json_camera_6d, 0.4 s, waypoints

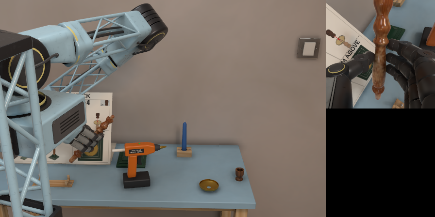R -273 107 1559, 56 34 76, 47 62 -63, 20, tips 0 -24 175, 30 20 178, 0 20 178, -30 22 178. Camera 878, 0 -92 -39
{"arm": {"position": [-0.273, 0.107, 1.559], "rotation": [0.684, -0.704, -0.191, 0.468, 0.625, -0.625], "gripper": 0.020, "thumb": [0.000, -0.024, 0.175], "index": [0.030, 0.020, 0.178], "middle": [0.000, 0.020, 0.178], "ring": [-0.030, 0.022, 0.178]}}

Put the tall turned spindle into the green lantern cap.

{"arm": {"position": [-0.180, 0.031, 1.591], "rotation": [0.315, -0.894, -0.318, 0.637, 0.447, -0.628], "gripper": 0.005, "thumb": [0.000, -0.005, 0.168], "index": [0.030, 0.011, 0.175], "middle": [0.000, 0.010, 0.175], "ring": [-0.030, 0.010, 0.174]}}
